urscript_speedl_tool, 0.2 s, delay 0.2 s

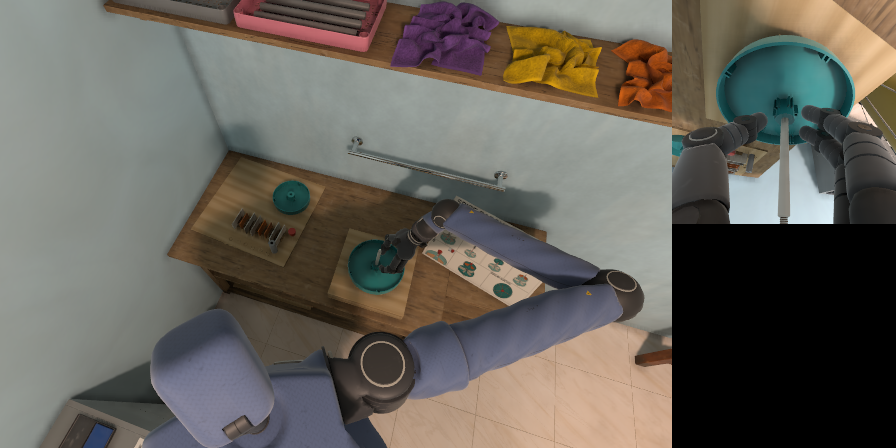R 183 1221 513, -43 90 -5, 8 -2 -100, 43, tips 0 -34 176, 15 32 178, -15 32 178. Base. Camera 1371, 0 88 48, 100 0 0

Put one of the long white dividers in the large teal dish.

speedl(in_tool([0.006, -0.002, -0.008, 0.00, 0.00, 0.00]), a=5)
rq_move(182)
set_thumb([0.000, 0.000, 0.000])
set_index([0.000, 0.000, 0.000])
set_middle([0.000, 0.000, 0.000])
set_base([0.000, 0.000, 0.00])
